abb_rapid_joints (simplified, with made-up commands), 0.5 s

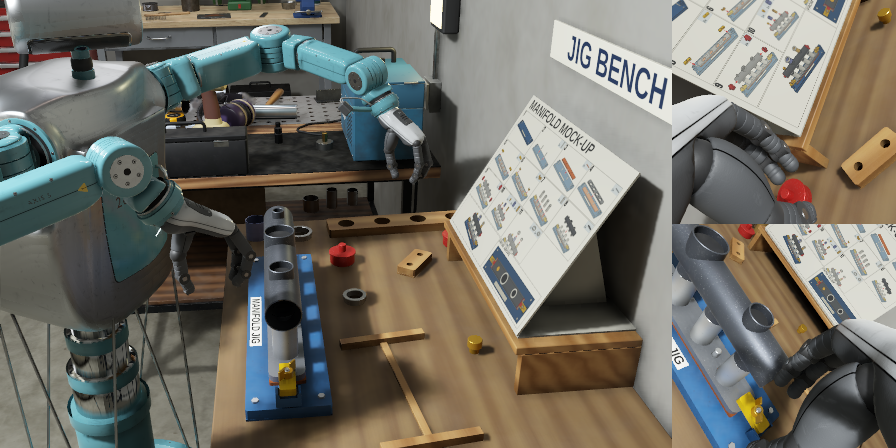R joints 101 81 -79 130 93 -63 9, 408 -265 216, 1 0 -100, 75 66 1, 51, tips 15 13 124, 21 80 125, 4 79 125. L joints 114 59 -110 92 88 -49 19, 586 315 173, 0 -1 -100, -95 30 -1, 28, tips 15 -25 124, 21 -68 125, 4 -68 126. Torso joints 306. Base. Camera 809 -1063 713, -24 87 -43, 97 26 -1
T_ROB_R: MoveAbsJ [100.6,81.3,-79.2,129.9,93.3,-63.5,9.3], v10, fine, tool0;
T_ROB_R: g_MoveTo 51.5;
T_ROB_R: Set_thumb [14.6,13.2,124.1];
T_ROB_R: Set_index [20.8,80.0,125.3];
T_ROB_R: Set_middle [3.6,79.4,124.9];
T_ROB_L: MoveAbsJ [114.3,58.8,-109.6,92.4,87.7,-48.7,18.7], v10, fine, tool0;
T_ROB_L: g_MoveTo 28.1;
T_ROB_L: Set_thumb [15.2,-25.0,124.0];
T_ROB_L: Set_index [21.0,-68.4,125.3];
T_ROB_L: Set_middle [3.7,-67.8,125.5];
Set_torso [306.5];
Set_base [0.0,0.0,0.0];

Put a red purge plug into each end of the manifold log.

T_ROB_R: MoveAbsJ [100.6,81.1,-79.2,129.8,93.3,-63.5,9.4], v10, fine, tool0;
T_ROB_R: Set_thumb [14.8,13.1,124.1];
T_ROB_R: Set_index [20.7,80.2,125.3];
T_ROB_L: MoveAbsJ [110.6,48.7,-112.7,75.1,82.9,-47.1,32.6], v150, fine, tool0;
T_ROB_L: g_MoveTo 28.3;
T_ROB_L: Set_thumb [14.8,-24.9,124.3];
T_ROB_L: Set_index [21.0,-68.1,125.4];
T_ROB_L: Set_middle [3.7,-67.2,125.1];
Set_base [0.1,0.0,0.0];
